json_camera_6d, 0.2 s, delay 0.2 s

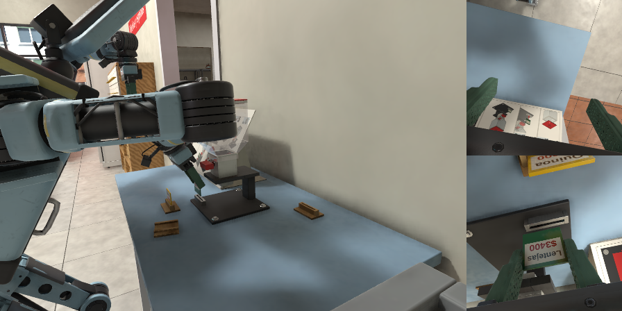R -108 76 795, 45 79 41, -46 -19 87, 49. L -384 -210 1022, 4 97 24, -45 -19 87, 110. Base. Camera 338, -4 -97 -24
{"right": {"position": [-0.108, 0.076, 0.795], "rotation": [-0.766, 0.581, -0.277, -0.457, -0.188, 0.869], "gripper": 0.049}, "left": {"position": [-0.384, -0.210, 1.022], "rotation": [-0.892, 0.145, -0.429, -0.451, -0.195, 0.871], "gripper": 0.110}, "base": [0.000, 0.000, 0.000]}

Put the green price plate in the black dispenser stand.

{"right": {"position": [-0.108, 0.077, 0.805], "rotation": [-0.765, 0.582, -0.276, -0.458, -0.190, 0.868], "gripper": 0.039}, "left": {"position": [-0.384, -0.210, 1.022], "rotation": [-0.892, 0.145, -0.429, -0.451, -0.194, 0.871], "gripper": 0.110}, "base": [0.000, 0.000, 0.000]}
